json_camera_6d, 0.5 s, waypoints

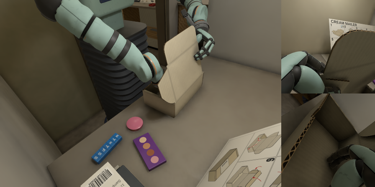R 128 19 633, 20 82 53, 85 -42 32, 66, tips 12 0 104, 17 80 105, 3 77 105. L 196 -133 575, -51 86 -5, -65 -35 67, 5, tips 12 -23 104, 18 -40 104, 3 -41 105. Base. Camera 1286, -12 -76 -63
{"right": {"position": [0.128, 0.019, 0.633], "rotation": [-0.489, -0.386, 0.782, 0.849, -0.418, 0.324], "gripper": 0.066, "thumb": [0.012, 0.000, 0.104], "index": [0.017, 0.080, 0.105], "middle": [0.003, 0.077, 0.105]}, "left": {"position": [0.196, -0.133, 0.575], "rotation": [-0.562, -0.370, -0.740, -0.655, -0.348, 0.671], "gripper": 0.005, "thumb": [0.012, -0.023, 0.104], "index": [0.018, -0.040, 0.104], "middle": [0.003, -0.041, 0.105]}, "base": [0.000, 0.000, 0.000]}

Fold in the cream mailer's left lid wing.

{"right": {"position": [0.128, 0.028, 0.638], "rotation": [-0.490, -0.388, 0.780, 0.850, -0.413, 0.329], "gripper": 0.063, "thumb": [0.013, 0.003, 0.105], "index": [0.017, 0.076, 0.105], "middle": [0.003, 0.077, 0.105]}, "left": {"position": [0.200, -0.135, 0.580], "rotation": [-0.595, -0.402, -0.695, -0.618, -0.324, 0.716], "gripper": 0.009, "thumb": [0.012, -0.021, 0.104], "index": [0.017, -0.043, 0.104], "middle": [0.004, -0.044, 0.105]}, "base": [0.000, 0.000, 0.000]}
